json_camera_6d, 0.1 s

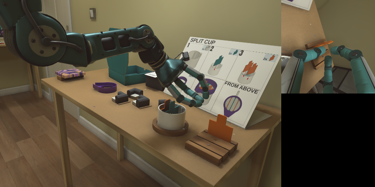R 172 15 592, 72 68 -15, -11 -9 -99, 15, tips 0 -16 153, 14 8 152, -14 8 152. Base. Camera 341, 2 -94 -34
{"arm": {"position": [0.172, 0.015, 0.592], "rotation": [0.684, -0.730, -0.008, -0.113, -0.095, -0.989], "gripper": 0.015, "thumb": [0.000, -0.016, 0.153], "index": [0.014, 0.008, 0.152], "middle": [-0.014, 0.008, 0.152]}, "base": [0.000, 0.000, 0.000]}

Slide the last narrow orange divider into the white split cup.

{"arm": {"position": [0.190, 0.023, 0.591], "rotation": [0.723, -0.672, -0.161, -0.310, -0.107, -0.945], "gripper": 0.015, "thumb": [0.000, -0.016, 0.152], "index": [0.014, 0.008, 0.152], "middle": [-0.014, 0.008, 0.152]}, "base": [0.000, 0.000, 0.000]}
